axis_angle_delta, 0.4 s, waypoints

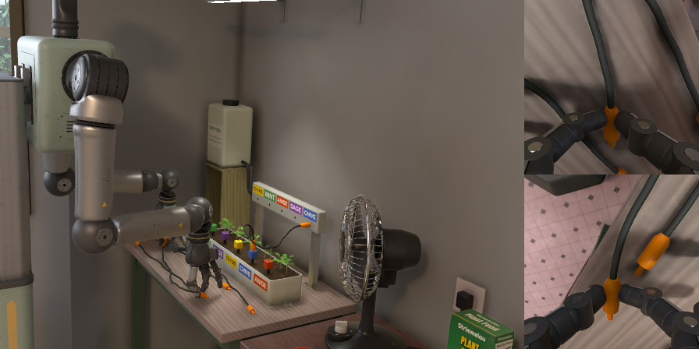R 377 -152 37, 0 -9 -100, 82 58 -5, 7, tips 0 -13 143, 23 81 144, 0 12 144, -23 79 144. L 448 296 28, -1 9 -100, -78 63 7, 4, tips 0 11 143, 23 -93 137, 0 -11 144, -23 -86 142. Base. Camera -318 -1597 751, 51 83 -22, 86 -51 5

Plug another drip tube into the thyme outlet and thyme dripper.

right position: -0.8 2.9 4.1; rotation: 0.30 -0.58 -0.76 14.3; gripper: 0.0; thumb: 0.0 2.7 -1.6; index: 0.0 -0.2 0.1; middle: 0.0 -3.8 -2.6; ring: 0.0 0.0 0.0
left position: 0.3 -1.1 4.0; rotation: 0.80 0.58 0.12 0.2; gripper: 0.0; thumb: 0.0 -2.6 -1.5; index: 0.0 1.2 0.7; middle: 0.0 3.8 -2.7; ring: 0.0 -0.3 -0.2
base: 0.0 0.0 0.0
